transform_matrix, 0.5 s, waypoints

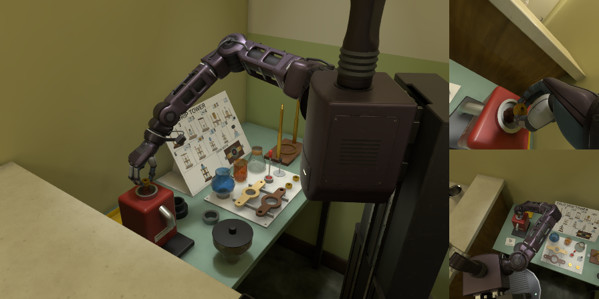R 530 -205 248, 0 0 -100, 71 70 0, 18, tips 12 23 104, 20 53 105, 5 53 105, -8 35 47, -18 35 43. Base. Camera 241 658 860, 6 -86 -50, -100 -7 0
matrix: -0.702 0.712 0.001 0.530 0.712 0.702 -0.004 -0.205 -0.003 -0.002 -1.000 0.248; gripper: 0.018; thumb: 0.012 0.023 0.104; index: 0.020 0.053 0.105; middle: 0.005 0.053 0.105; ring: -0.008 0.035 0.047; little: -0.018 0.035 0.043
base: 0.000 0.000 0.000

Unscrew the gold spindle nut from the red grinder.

matrix: -0.999 -0.044 -0.002 0.530 -0.044 0.999 -0.007 -0.206 0.002 -0.007 -1.000 0.248; gripper: 0.003; thumb: 0.013 0.035 0.101; index: 0.019 0.047 0.103; middle: 0.005 0.046 0.103; ring: -0.008 0.036 0.046
